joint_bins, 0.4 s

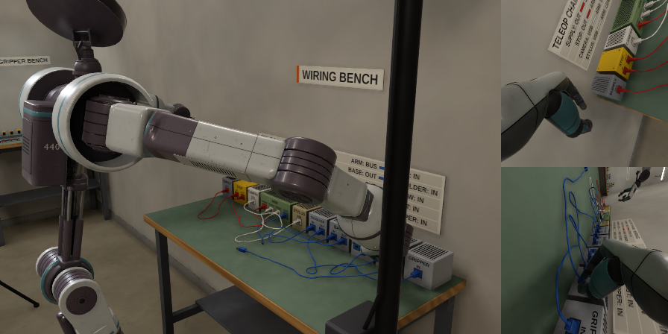R joints 86 62 -114 72 0 31 15, 757 -481 53, 72 1 -70, 1 100 2, 1, tips 22 43 153, 24 73 155, 9 56 79. L joints 83 71 -85 84 80 -37 -26, 757 581 203, 21 32 -92, -83 56 0, 14, tips 21 -34 153, 23 -83 155, 9 -54 93. Torso joints 559. Base. Camera -370 -1276 739, 58 77 -27, 80 -60 -2

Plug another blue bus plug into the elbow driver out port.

128 129 128 129 128 128 128 1 129 134 124 129 122 124 128 128 128 128 128 128 128 128 128 128 30 128 128 128 128 128 128 128 128 128 128 128 128 128
